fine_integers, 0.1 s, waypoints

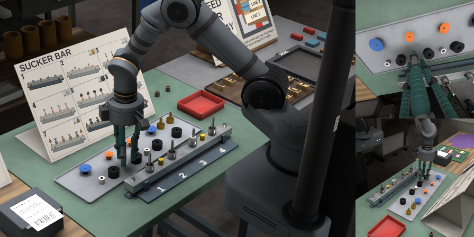R 536 112 42, 0 0 -100, 55 -84 0, 30. Camera -469 1065 1046, 55 -64 -53, -74 -67 5
53566,11229,4213,30088,8940,-45,3034

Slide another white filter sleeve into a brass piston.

53608,11176,4020,30105,8917,13,3038
